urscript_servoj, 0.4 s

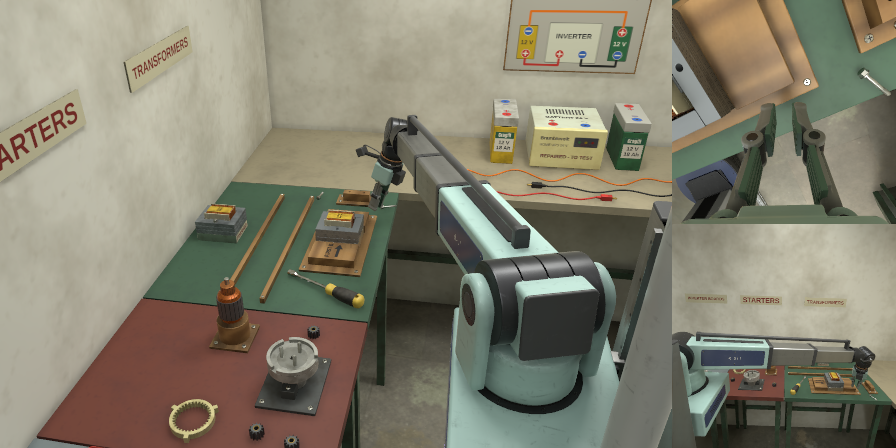R joints 71 83 178 188 15 -76 -50, 375 -789 75, 28 -5 -96, -40 -91 -7, 16. Torso joints 701. Base. Camera 167 666 890, 19 -84 -51, -98 -20 -3
servoj([1.2463, 1.4523, 0.178, 0.188, 0.2568, -1.3211, -0.8737])
rq_move(214)
set_torso([0.701])
set_base([0.000, 0.000, 0.0000])

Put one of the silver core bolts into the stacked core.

servoj([1.2281, 1.4527, 0.191, 0.201, 0.0957, -1.2267, 0.0986])
set_base([0.000, 0.000, -0.0001])
